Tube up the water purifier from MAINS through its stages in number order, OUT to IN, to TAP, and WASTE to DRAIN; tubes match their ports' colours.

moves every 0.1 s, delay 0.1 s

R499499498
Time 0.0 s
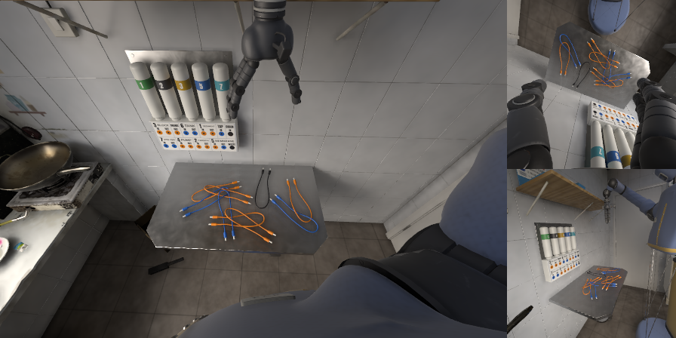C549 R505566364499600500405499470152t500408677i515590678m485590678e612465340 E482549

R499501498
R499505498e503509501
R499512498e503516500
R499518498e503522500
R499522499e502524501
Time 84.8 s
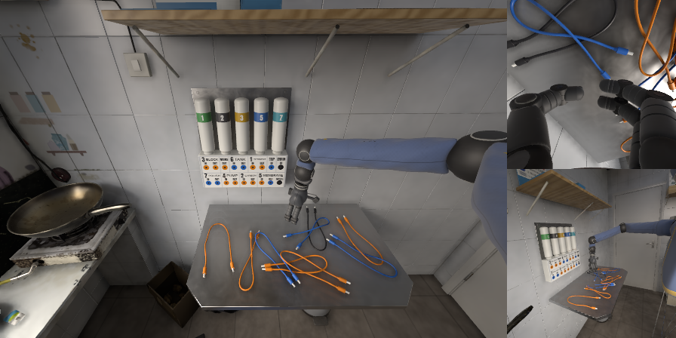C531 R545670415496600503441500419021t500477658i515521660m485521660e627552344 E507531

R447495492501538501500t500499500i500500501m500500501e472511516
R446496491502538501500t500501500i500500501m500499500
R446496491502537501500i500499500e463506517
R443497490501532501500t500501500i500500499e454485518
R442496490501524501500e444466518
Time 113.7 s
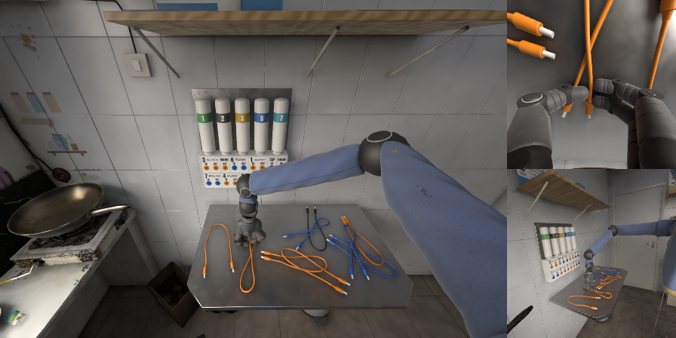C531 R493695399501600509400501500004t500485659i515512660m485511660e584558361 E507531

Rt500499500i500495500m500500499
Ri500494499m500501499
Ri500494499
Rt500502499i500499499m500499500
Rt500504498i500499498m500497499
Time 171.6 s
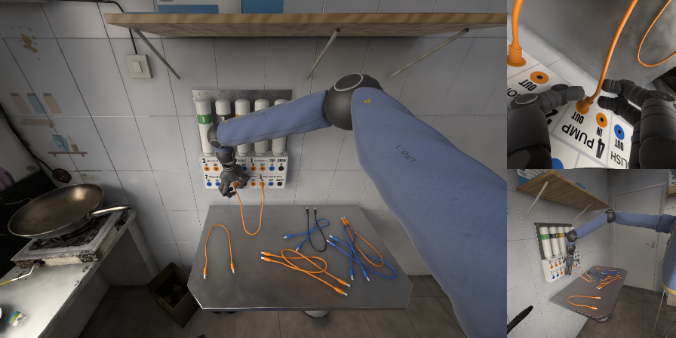C531 R477648440510594533417526451022t500478659i515523660m485521660e554525359 E507531

R507469464
R515471454499499500500e529474491
R531479454499495500500
R543488459498489500500e559481486
R552497466496481500500e567483482
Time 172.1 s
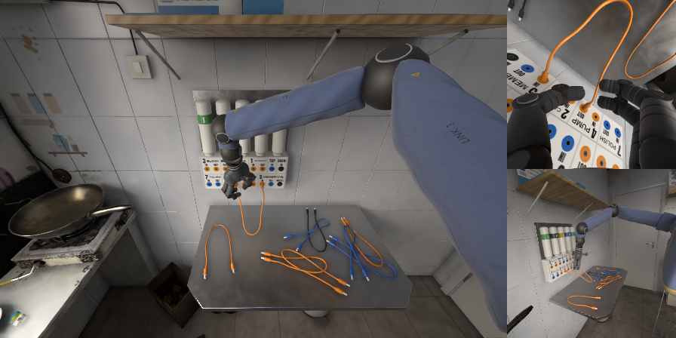C531 R486635421508594534419526447020t500478659i515521660m485521660e569512355 E507531

R554500471495474501500e574487478
R555502473495470501500e579495475
R555502473495467500500e578501472
R556503473494465500500e573504469
R557503474494464499500e568504466
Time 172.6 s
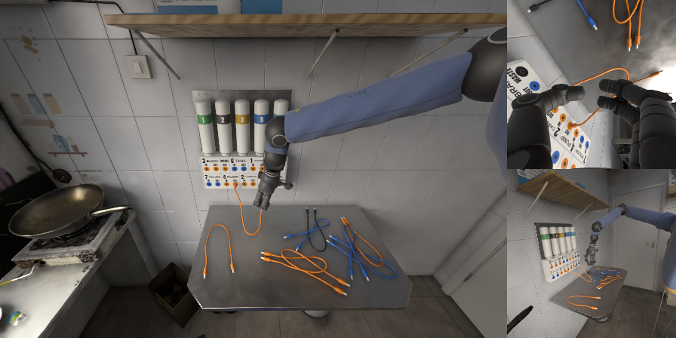C531 R514635405492596527457521412020t500478659i515521660m485521660e607505342 E507531

R557506474495464499500e560505466
R556510473495464498500e552504468
R555513474496464498500e541505472
R554517475496464497500e533504476
R553519475496464496500e526504480
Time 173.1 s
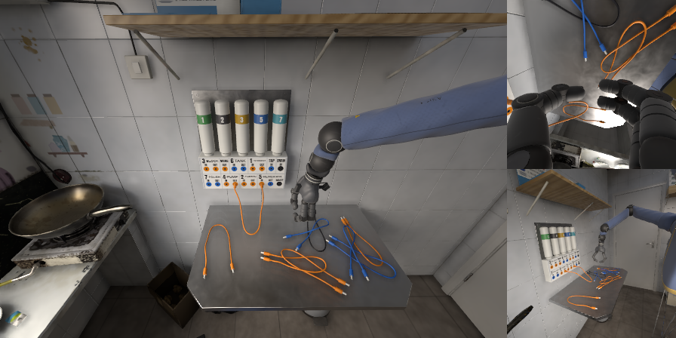C531 R545641392482598510521514403020t500478659i515521660m485521660e636506324 E507531

R553520475497464496500e527513483
R553520476498464496500e535532483
R553520476498464495500e540548483
R553521474499464494500e537552483
R552521475499465495500e528533482
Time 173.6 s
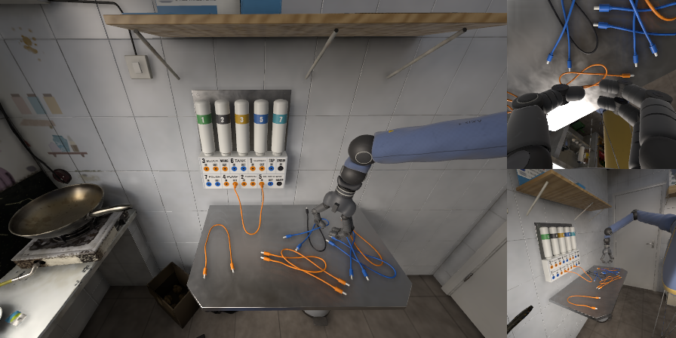C531 R577654377488599495581507442020t500478659i515521660m485521660e658523311 E507531

R552521475500466495500
R552520474500468495500
R551519474501475495500e526520472
R550519475501484497500e529526467
R543517479500492498500
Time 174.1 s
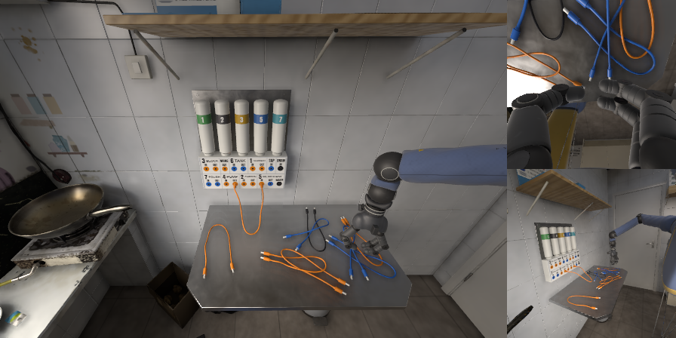C531 R603664364498600492599501486020t500478659i515521660m485521660e669530300 E507531

R531511485
R515505492
hold
R499499500
hold
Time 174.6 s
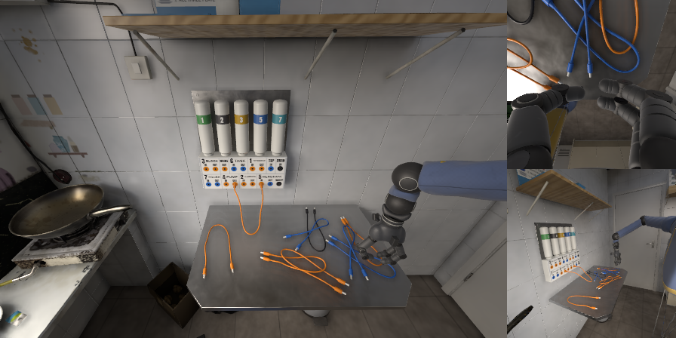C531 R614669359499600491600500490020t500478659i515521660m485521660e676535290 E507531

hold
R499498499
hold
R499497499
hold
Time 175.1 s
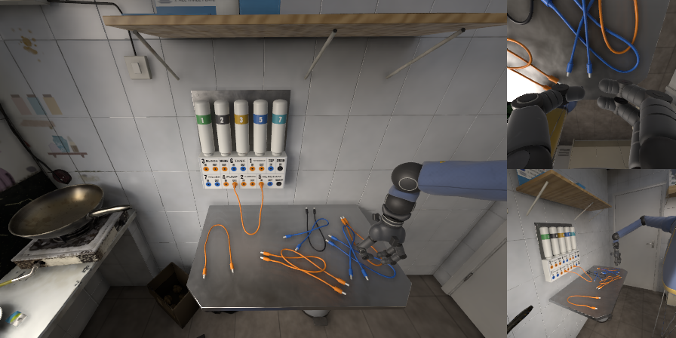C531 R614669359499600491600500490020t500478659i515521660m485521660e676535291 E507531

hold
hold
R498511506500498500500
R497523513500497500500e495519516
R496530518500495500500e494528519
R496533518501495500500
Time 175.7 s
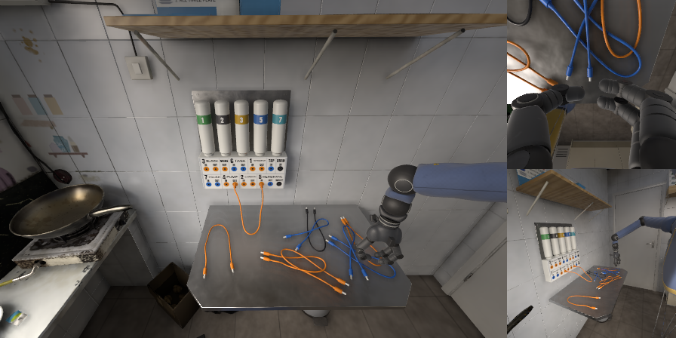C531 R614674362499600491600500493020t500478659i515521660m485521660e674539294 E507531

R496533515501495500500
R497531512501496500500
R498526507
R499520502
R499514499
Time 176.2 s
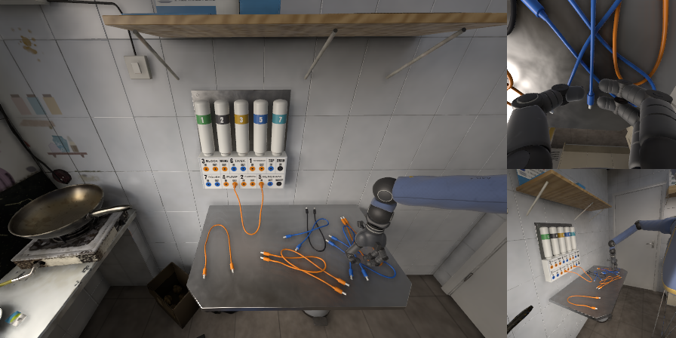C531 R613691369500600491600500500020t500478659i515521660m485521660e670549303 E507531

R499509499
R499504499
hold
hold
hold
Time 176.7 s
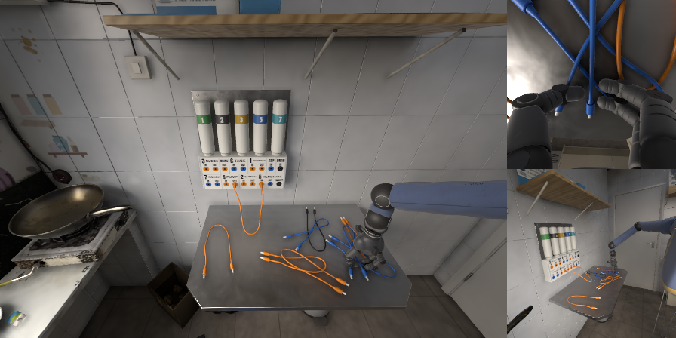C531 R613696370500600491600500500020t500478659i515521660m485521660e669552304 E507531

hold
R499499499
R499500499t500503500i500495500m500496500
Rt500504500m500495500
Rt500504500i500495500
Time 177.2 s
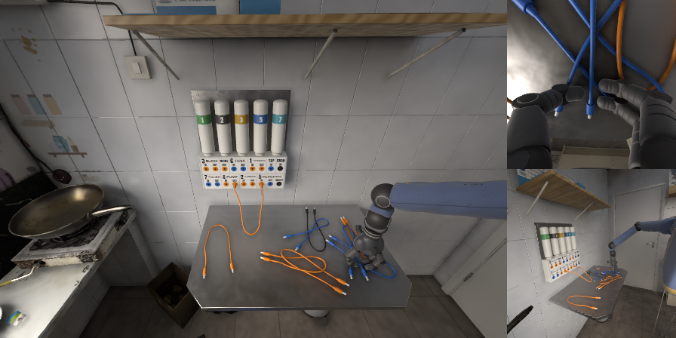C531 R613697370500600491600500500016t500480659i515518660m485519660e669552304 E507531

Rt500504500i500495500m500495500
Rt500504500i500495500m500495501
Ri500494499m500495500
Rt500504500i500494500m500495500
Rt500504500i500495500m500495500
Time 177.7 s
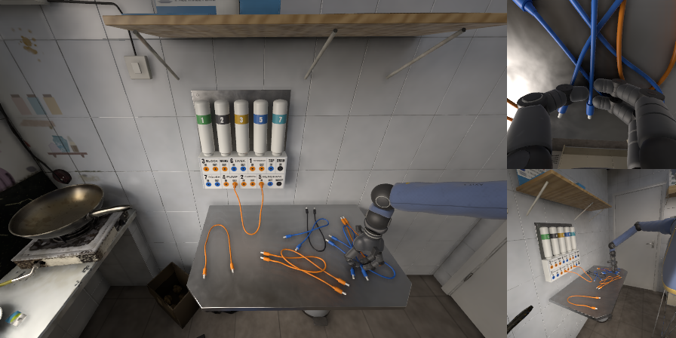C531 R613697370500600492600500500005t500485659i515512660m485512660e669552304 E507531

Rt500505500i500494500m500499500
Rt500500499i500493499m500500499
Rt500503498i500497498m500497499
Rt500505497i500496497m500495498
R499498499t500506497
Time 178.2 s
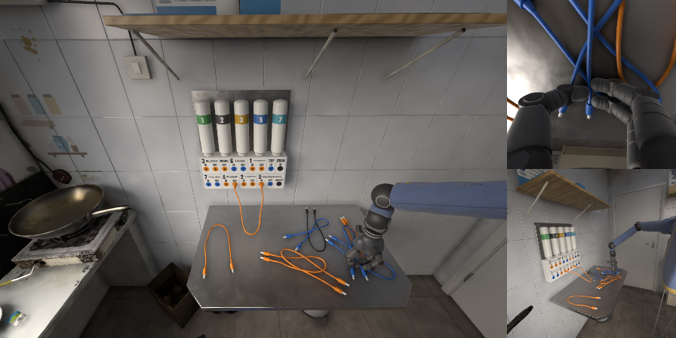C531 R613697370500600492600500500001t500485660i515508662m485511661e669552304 E507531

R499494499
R499488499
R499482499e501491497
R499477499e501488497
R499475500
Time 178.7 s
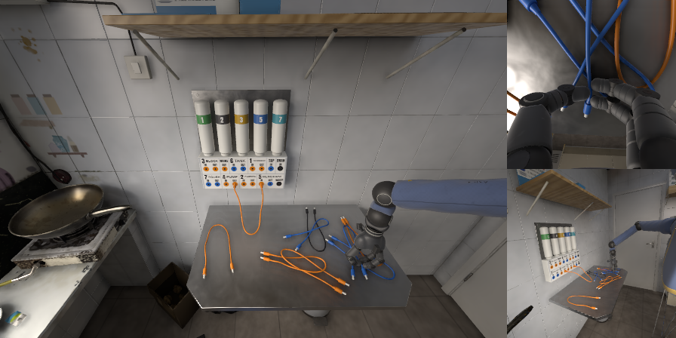C531 R613692369500600492600500500000t500486660i515508661m485509660e670549303 E507531

R499477500
R499486499
R499493499
hold
hold
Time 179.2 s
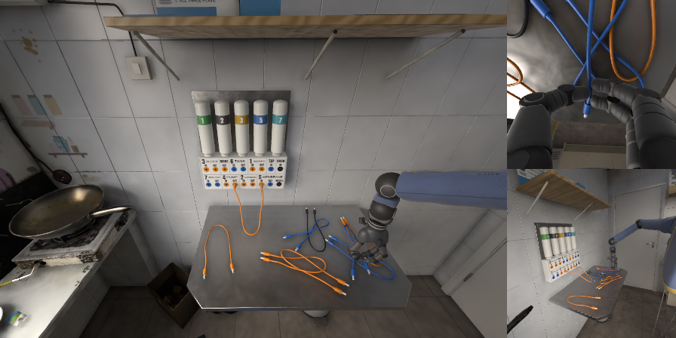C531 R613685370500600492600500500000t500486660i515508661m485509660e671546301 E507531

hold
hold
R499482499
R498464499
R493447498500502499500e502477491
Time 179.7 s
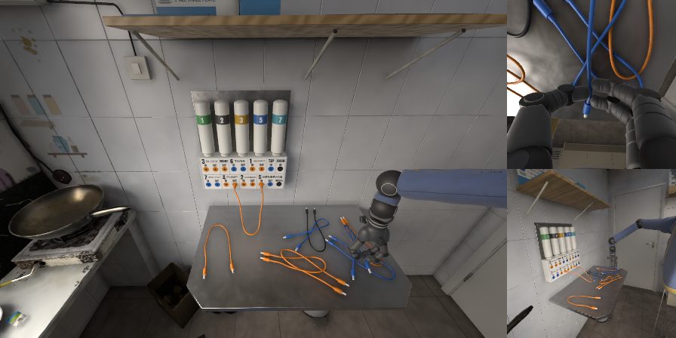C531 R613680369500600492600500500000t500486660i515508661m485509660e671545300 E507531

R488441495500504499500e499472492
R484436495499508499500e498471493
R482436495499513499500e497473494
R481435495498520498500e495474497
R481436494498524498500e493474498
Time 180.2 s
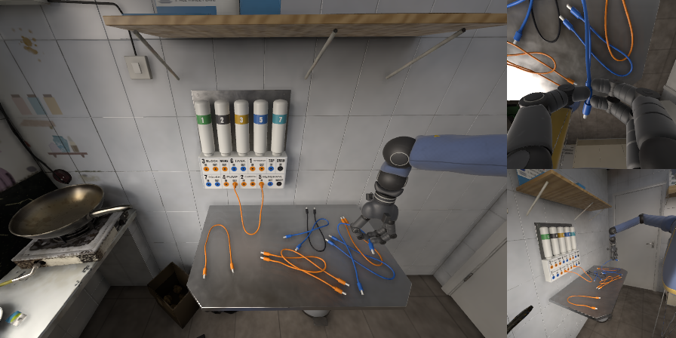C531 R606648368500600492599499485000t500486660i515508661m485509660e672530295 E507531

R481436494498527498500e492473498
R480436494498529498500e491472498
R480436494499530498500e492470495
R481436494501530499500e493467489
R480436493506530500500e499471479
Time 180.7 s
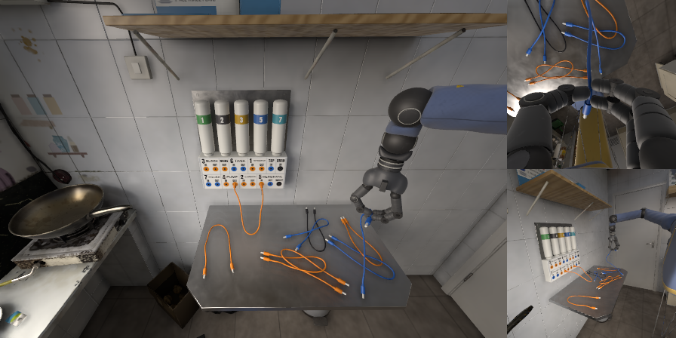C531 R596615365499600492578496438000t500486660i515509661m485509660e668514292 E507531

R479437492509529501500e504478474
R475440490510529503500e506483474
R468446488509528505500e503483478
R457462485506528506500e492471483
R446477482502528507500e482458486
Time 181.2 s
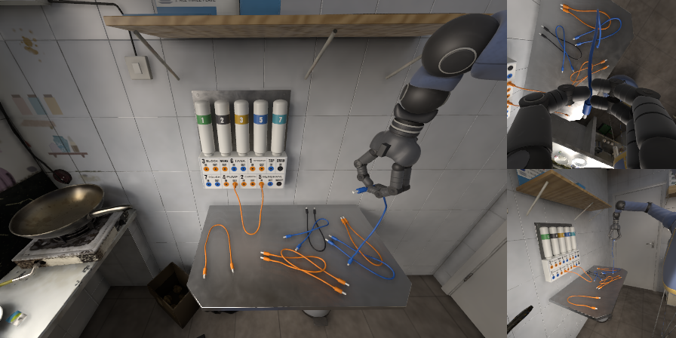C531 R582584361494599510535512407000t500486660i515509661m485509660e668501281 E507531

R440489479499527508500e481466497
R438496478497527509500e485484509
R439505485496528509500e486497522
R441512495495528510500e483503532
R452522515493528510500e483512540
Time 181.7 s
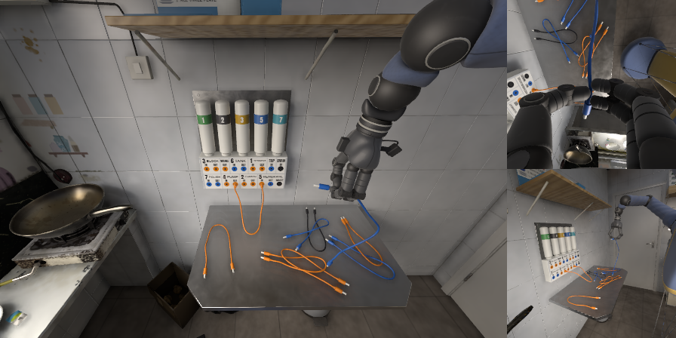C531 R551581353487598513483510402000t500486660i515509661m485509660e657485284 E507531

R465531534490528509500e486522545
R477538546489528509500e488531545
R484539551489528508500e490534542
R487539551490529507500e489535540
R486539551491529506500e488536538
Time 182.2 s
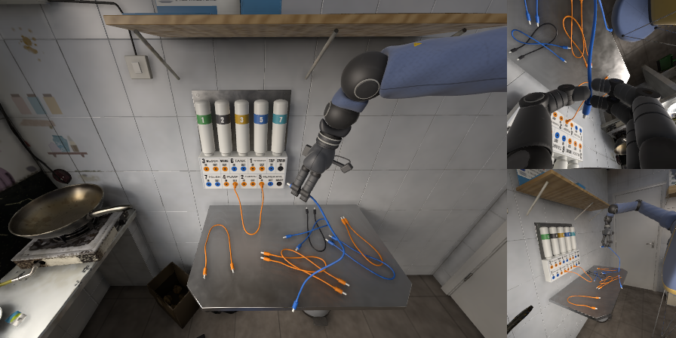C531 R537599372477597503436488424000t500486660i515509661m485509660e647494306 E507531

R486538551493529505500e486535536
R486539551494529504500e486536534
R486539551497528504500e486536531
R487541551499526503500e485536529
R487540551501521502500e482534529
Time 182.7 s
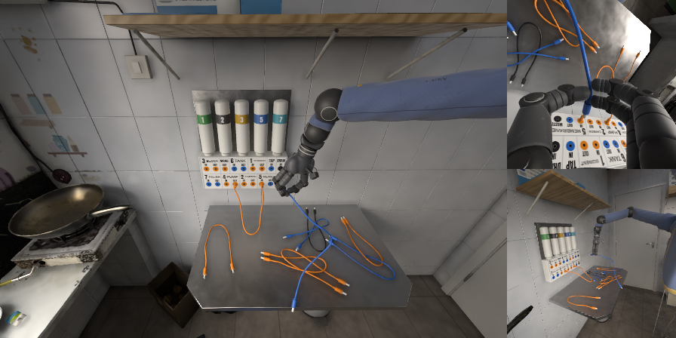C531 R530619399471596505409474468000t500486660i515509661m485509660e638511325 E507531

R486539550502516501500e478532529
R486536548502510501500e475528527
R487534544501506500500
R490527535
R492520526502501500500
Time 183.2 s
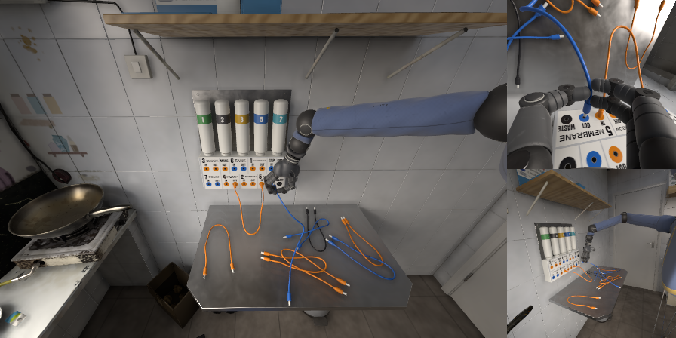C531 R523638424471595510405473488000t500487660i515508661m485509660e625524340 E507531

R495512517
R497509510
R498504505
hold
hold
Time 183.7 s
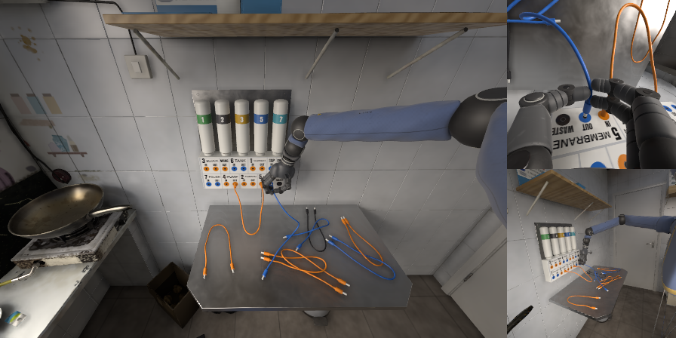C531 R521644431471595512405473488000t500487660i515508661m485509660e619530344 E507531

hold
hold
hold
R498499499
hold
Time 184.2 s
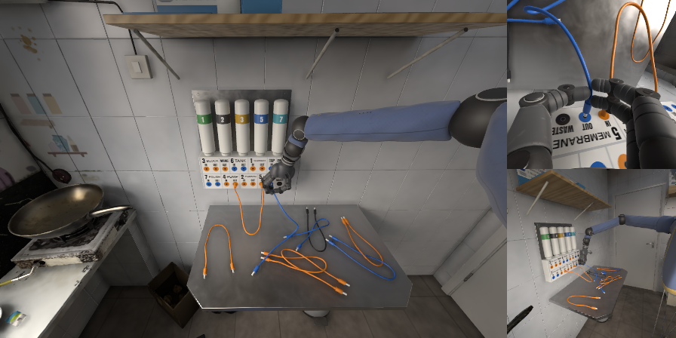C531 R521644431471595512405473488000t500487660i515508661m485509660e619530344 E507531

R499499499
hold
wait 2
R498500501
R498502504
R497503506
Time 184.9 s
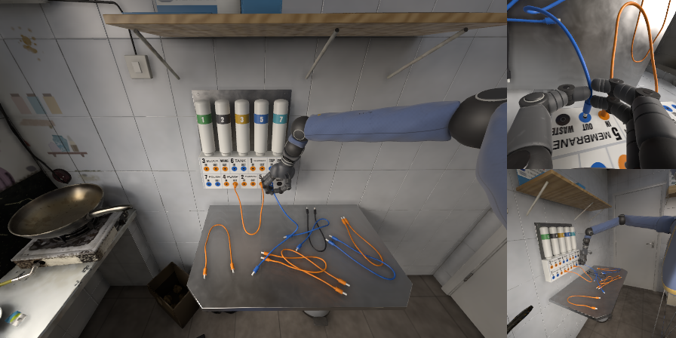C531 R521644432471595512405473488000t500487660i515508661m485509660e619530345 E507531

R498502505
R498500503
R499499500
hold
hold
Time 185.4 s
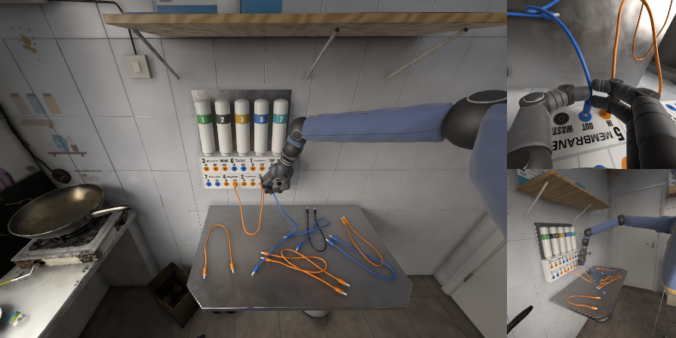C531 R520646434471595512405473488000t500487660i515508661m485509660e617531346 E507531

hold
hold
R499498500
R499497501
R499498501
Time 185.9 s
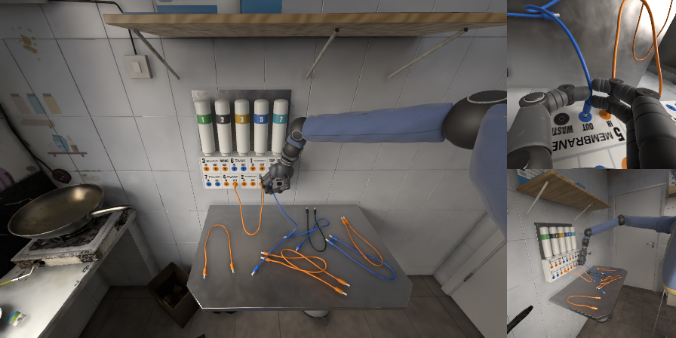C531 R521646434471595512405473488000t500487660i515508661m485509660e617531346 E507531

R498500502
R498501502
R498501502
R498501503
R498500503
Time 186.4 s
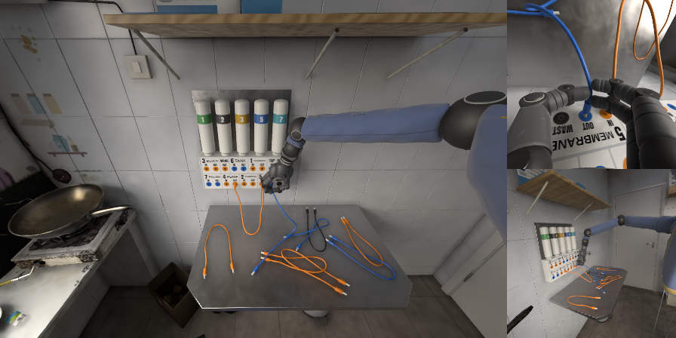C531 R520646435471595512405473488000t500487660i515508661m485509660e616532347 E507531

R499499504
R500498504
R500498505
R501498505e496500502
R501498505e496499502
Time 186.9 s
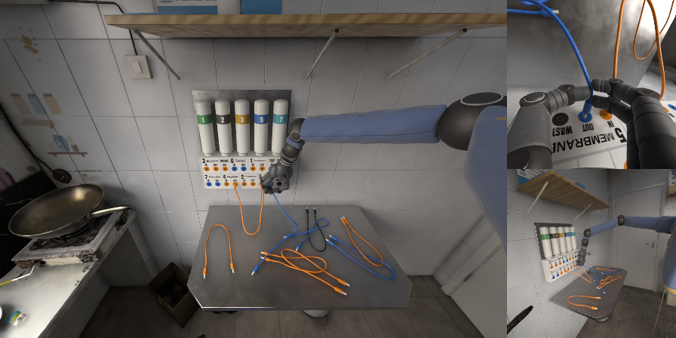C531 R520647436471595512405473488000t500487659i515508661m485510661e616533348 E507531

Rm500495498
R500498505
hold
hold
R503498506
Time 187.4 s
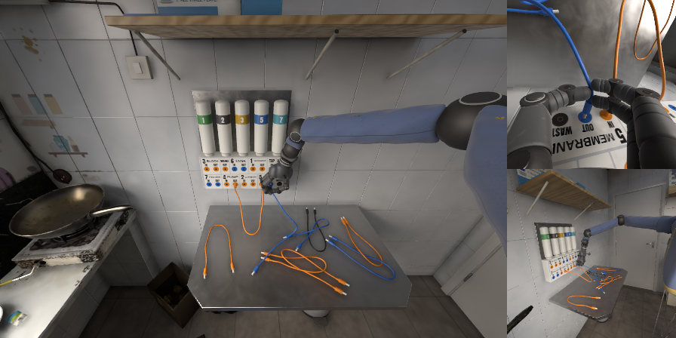C531 R520648436471595512405473488000t500488659i515508661m485511661e615532348 E507531

R505498507
R505495509
R503493510
R502495512
R502498513
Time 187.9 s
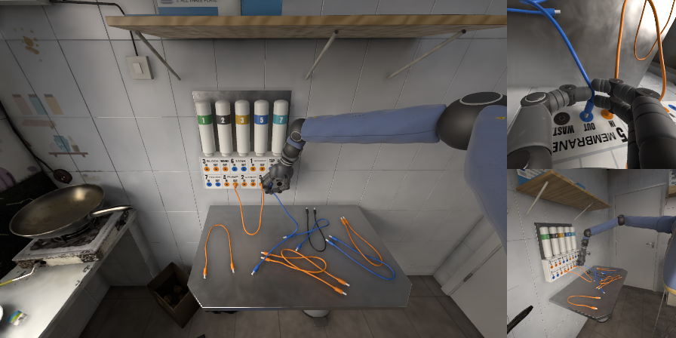C531 R521647437471595511405473487000t500489658i515508661m485514663e615532348 E507531

R502497514
Rm500492496
R498498500t500501500i500498499m500497499
Rt500501499i500498499m500498499
Rt500502499
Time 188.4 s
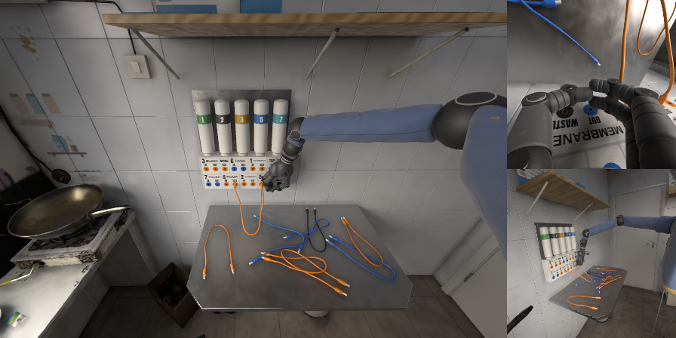C531 R522647440471595512405473488000t500491657i515505659m485506659e614532347 E507531

R499498498
hold
Rt500499501i500501500m500500501
Ri500501500
R499498496i500499500
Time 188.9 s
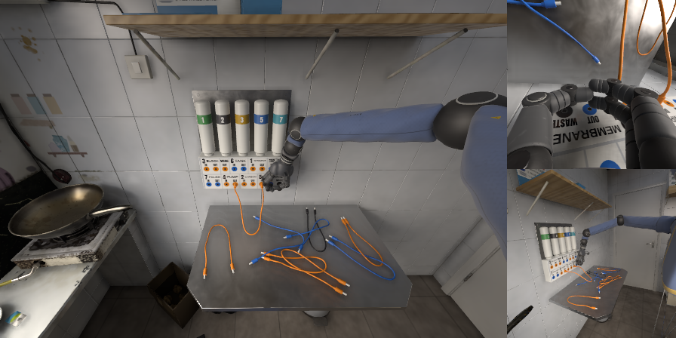C531 R522647440471595512405473488000t500491657i515505659m485506659e614532348 E507531

R499498494t500501499m500499499
R498497496t500502499i500498499m500498499
R497497500
R499499503t500501500i500500499m500499500
R501502503t500500501
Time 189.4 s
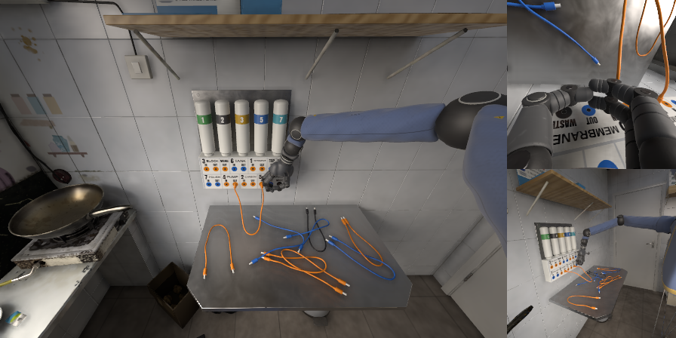C531 R521646439471595512405473488000t500491657i515505659m485505659e614532347 E507531

R501501502
R499498501
Ri500499500
hold
R498498499
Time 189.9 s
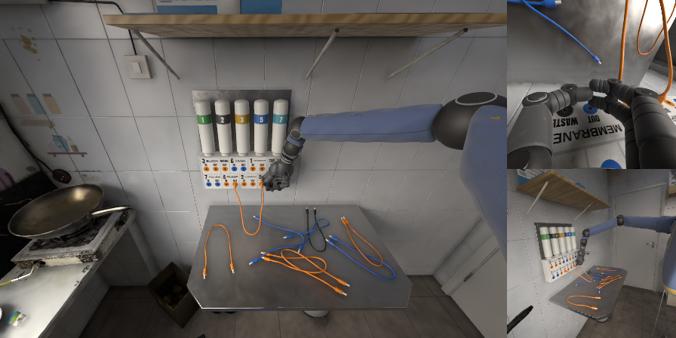C531 R522647440471595512405473488000t500491658i515506659m485505660e614532348 E507531

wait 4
R499499499
hold
R499499497
R499498494m500500499
R499498494t500499500i500502500m500502500
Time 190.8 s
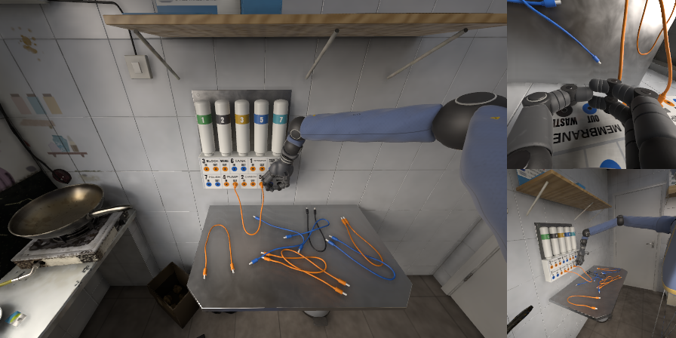C531 R522647440471595512405473488000t500491658i515505660m485505660e614533348 E507531

Rt500495500i500506500m500506500
Rt500492500i500510500m500509500
Rm500509500
hold
hold
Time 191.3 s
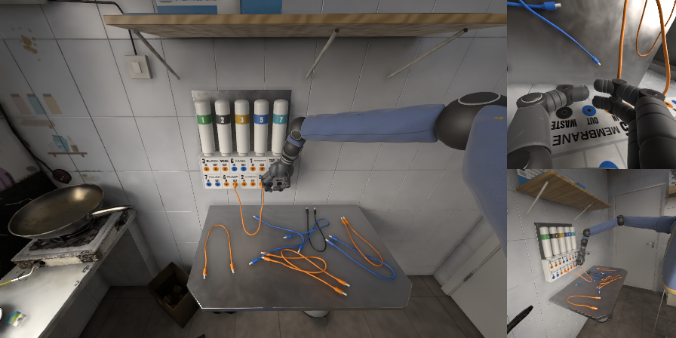C531 R522647439471595512405473488007t500484658i515514660m485514660e615532347 E507531

hold
hold
R498500498504498493500
R497501496508495485500
R495501495511493479500
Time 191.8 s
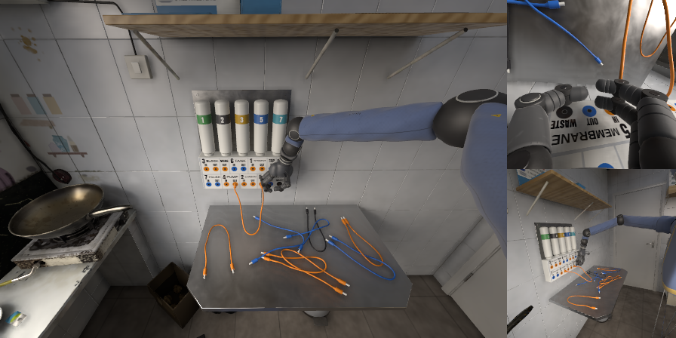C531 R521647439477596515403479485010t500483658i515516660m485516660e613531348 E507531

R496502495512491476500
R498502496511486478500e457475508
R500501498508481481500e462479506
R501501499504481485500
R501501499502483489500m500501501
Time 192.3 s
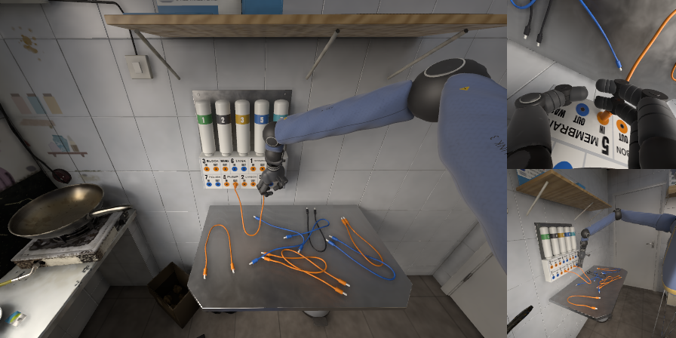C531 R522648438507595531411520459010t500483658i515516660m485515659e593517351 E507531

R501501499501489493500m500501502
hold
hold
Rm500502501
hold
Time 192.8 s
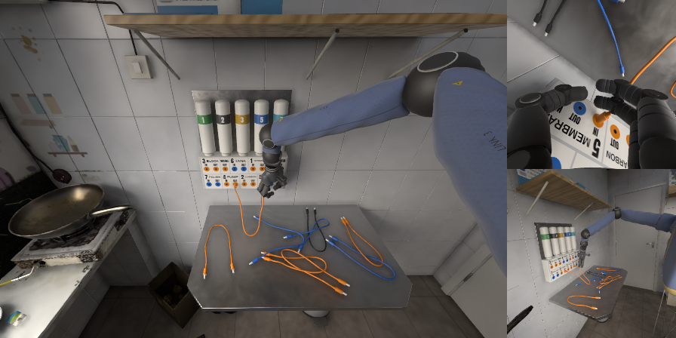C531 R522648438509594533417525451010t500483658i515516660m485515660e591515351 E507531

hold
hold
hold
Rm500503501
R499500498t500505500i500496500m500496500
R498499496
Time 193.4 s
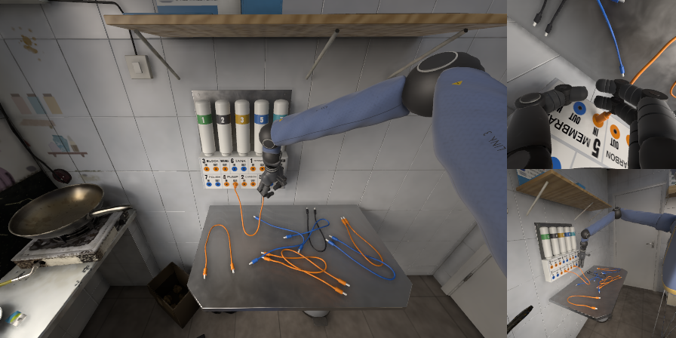C531 R522648438509594533417525451010t500483658i515516660m485515660e591515351 E507531

Rt500494500i500506500m500507500
Rm500510500
Rm500511500
R499500498m500509501
Rm500507502
